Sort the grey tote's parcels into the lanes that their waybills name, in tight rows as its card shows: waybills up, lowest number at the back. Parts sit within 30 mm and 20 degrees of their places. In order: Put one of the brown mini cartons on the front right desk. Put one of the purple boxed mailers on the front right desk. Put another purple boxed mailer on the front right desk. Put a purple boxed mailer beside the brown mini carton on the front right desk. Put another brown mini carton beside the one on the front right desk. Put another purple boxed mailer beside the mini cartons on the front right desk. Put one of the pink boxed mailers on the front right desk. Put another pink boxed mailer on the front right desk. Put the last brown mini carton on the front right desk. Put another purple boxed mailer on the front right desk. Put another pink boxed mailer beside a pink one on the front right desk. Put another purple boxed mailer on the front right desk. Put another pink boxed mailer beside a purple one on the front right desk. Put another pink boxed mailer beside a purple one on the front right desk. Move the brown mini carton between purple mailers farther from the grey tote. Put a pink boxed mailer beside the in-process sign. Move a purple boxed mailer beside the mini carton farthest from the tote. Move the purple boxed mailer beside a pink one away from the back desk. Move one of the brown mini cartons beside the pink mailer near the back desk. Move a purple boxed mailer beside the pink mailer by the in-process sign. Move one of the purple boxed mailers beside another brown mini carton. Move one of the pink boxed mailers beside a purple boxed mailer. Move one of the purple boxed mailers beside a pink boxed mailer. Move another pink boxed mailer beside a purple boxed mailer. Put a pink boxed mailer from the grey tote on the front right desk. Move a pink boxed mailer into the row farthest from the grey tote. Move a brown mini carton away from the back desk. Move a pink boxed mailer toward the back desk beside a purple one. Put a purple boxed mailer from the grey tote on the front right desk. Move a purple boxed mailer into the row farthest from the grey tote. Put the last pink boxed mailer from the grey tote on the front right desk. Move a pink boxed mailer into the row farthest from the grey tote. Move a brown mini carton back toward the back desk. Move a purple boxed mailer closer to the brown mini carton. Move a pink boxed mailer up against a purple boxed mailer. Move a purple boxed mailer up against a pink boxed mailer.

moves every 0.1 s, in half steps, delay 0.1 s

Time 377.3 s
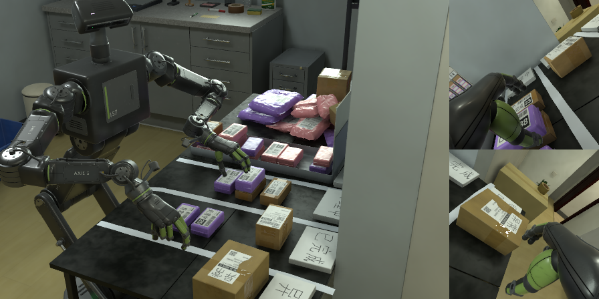C526 R461722557506600497588493452084t515497625i523596625m506596625r490540566l479539559e359671573 L505738683537591480420542543084t515503624i524404625m506404625r490459566l479461559e485700779

hold
L523490514501500503500
L549482530502498505500
L570478543502496507500
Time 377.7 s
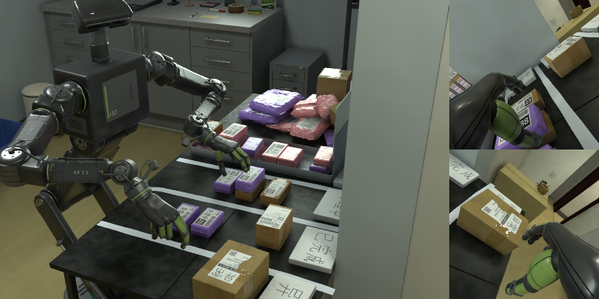C526 R460722557506600497588493452084t515497625i523596625m506596625r490540566l479539559e359671573 L508737685536591481420541544084t515503624i524404625m506404625r490459566l479461559e486695783

L579478553503496510500
L584480557503496510500
L586484557503496510500
L587488555504496508500
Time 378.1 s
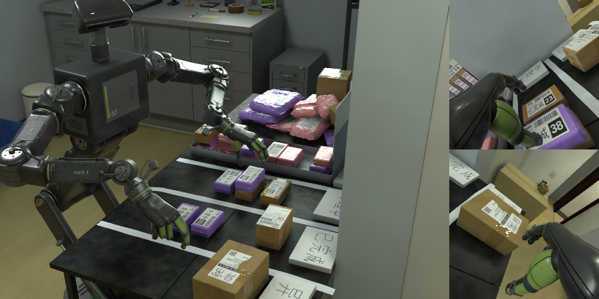C526 R460722557506600497588493452084t515497625i523596625m506596625r490540566l479539559e359671573 L527733698529594484415533542084t515503624i524404625m506404625r490459566l479461559e485682792

L589492556506496508500
L589496556505496510500
L587498555503496510500
L587500555504496508500e506476502
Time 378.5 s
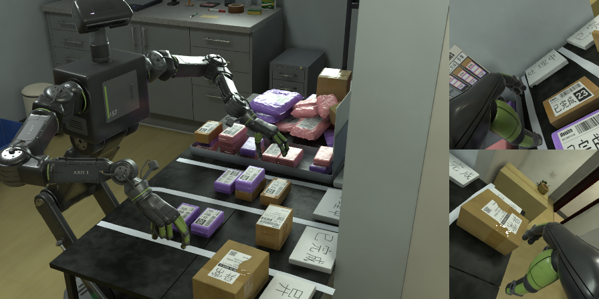C526 R460722557506600497588493452084t515497625i523596625m506596625r490540566l479539559e359671573 L547733710523597488412525540084t515503624i524404625m506404625r490459566l479461559e485676795

L586502557504496508500e511482493
L586502557506496508500e510498489
L585506555505496510500e515506480
L587506555503496510500
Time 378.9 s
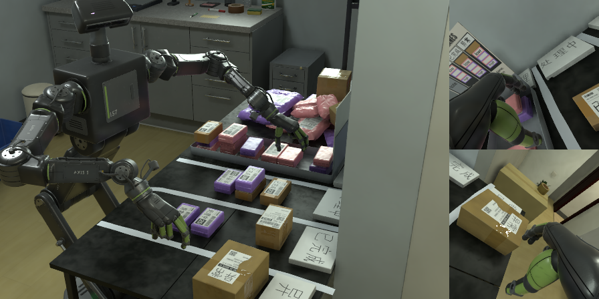C526 R461722557506600497588493452084t515497625i523596625m506596625r490540566l479539559e359671573 L563734720517598492410519539084t515503624i524404625m506404625r490459566l479461559e487674793

L587508555504496508500
L585510555506496508500
L581512553506496508500
L570510548504498506500
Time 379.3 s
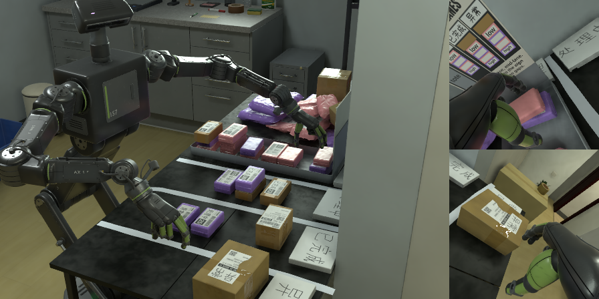C526 R461722557506600496588493452084t515497625i523596625m506596625r490540566l479539559e359671573 L584737734509600496407510537084t515503624i524404625m506404625r490459566l479461559e493677784

L555508538504498506500
L529502521
hold
hold
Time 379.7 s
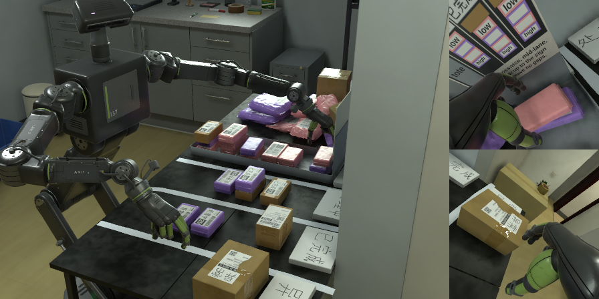C526 R461722557506600497588493452084t515497625i523596625m506596625r490540566l479539559e359671573 L592738739506600497407507536084t515503624i524404625m506404625r490459566l479461559e497678776

hold
hold
hold
hold
L496498499
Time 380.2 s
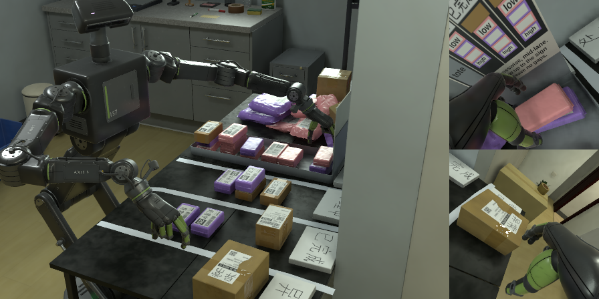C526 R461722557506600497588493452084t515497625i523596625m506596625r490540566l479539559e359671573 L592738739506600498407507536084t515503624i524404625m506404625r490459566l479461559e497678777

hold
hold
hold
L496518492500502500500
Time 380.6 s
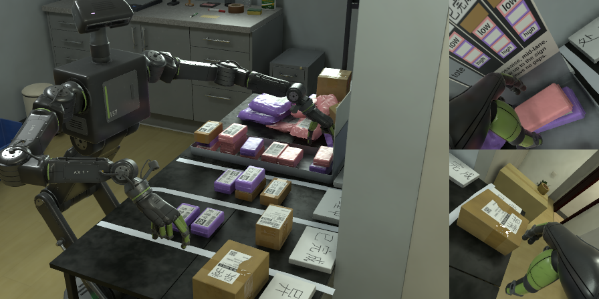C526 R461722557506600497588493452084t515497625i523596625m506596625r490540566l479539559e359671573 L592738738506600498407507536084t515503624i524404625m506404625r490459566l479461559e497678777

L492538487500504500500
L494544487500504500500
L497534497
L494520500
